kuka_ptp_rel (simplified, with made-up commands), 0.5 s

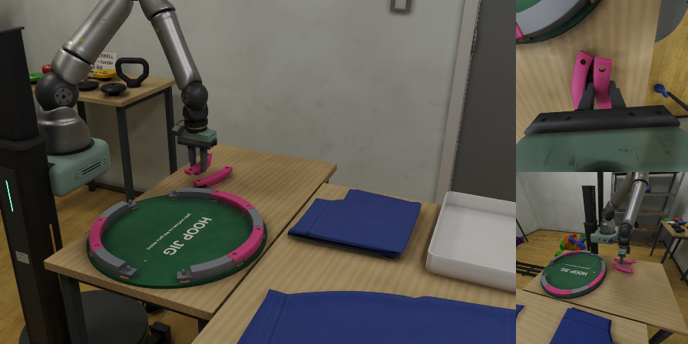R joints 28 37 -40 129 51 31 72, 217 -344 37, 0 0 -100, 2 100 0, 25. Torso joints 492. Camera -1066 -1135 685, 83 38 -41, 42 -91 0

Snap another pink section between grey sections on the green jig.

PTP_REL {A1 2.35, A2 -5.88, A3 -0.06, A4 2.32, A5 -8.34, A6 -0.33, A7 -13.86}
GRIP(0.0)
